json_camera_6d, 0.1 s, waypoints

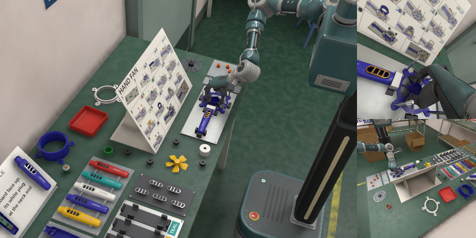R 153 -80 1739, -9 72 69, -84 -42 33, 31, tips 16 24 124, 24 67 125, 6 73 125, -10 43 56, -22 42 51. Base. Camera 1963, 5 -69 -72
{"arm": {"position": [0.153, -0.080, 1.739], "rotation": [-0.532, 0.554, -0.640, -0.842, -0.424, 0.333], "gripper": 0.031, "thumb": [0.016, 0.024, 0.124], "index": [0.024, 0.067, 0.125], "middle": [0.006, 0.073, 0.125], "ring": [-0.010, 0.043, 0.056], "little": [-0.022, 0.042, 0.051]}, "base": [0.000, 0.000, 0.000]}

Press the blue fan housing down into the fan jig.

{"arm": {"position": [0.153, -0.080, 1.738], "rotation": [-0.532, 0.558, -0.636, -0.843, -0.421, 0.335], "gripper": 0.016, "thumb": [0.017, 0.035, 0.122], "index": [0.023, 0.062, 0.124], "middle": [0.006, 0.067, 0.124], "ring": [-0.010, 0.042, 0.057], "little": [-0.021, 0.041, 0.051]}, "base": [0.000, 0.000, 0.001]}
